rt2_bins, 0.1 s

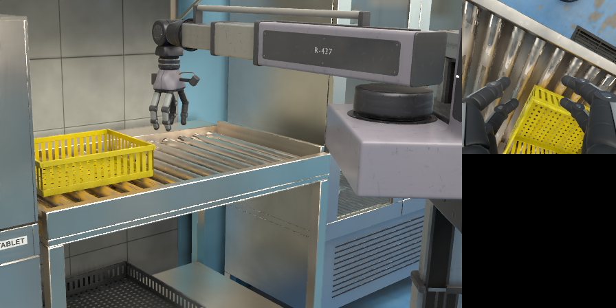R 517 -569 231, 0 0 -100, 39 92 0, 72, tips 18 -48 147, 18 40 147, -18 40 147, -18 -40 147. Camera 346 1144 573, 0 -97 -24, -100 0 2

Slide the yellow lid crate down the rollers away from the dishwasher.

0 136 121 128 126 128 117 148 128 130 128 128 125 128 128 125 128 128 131 128
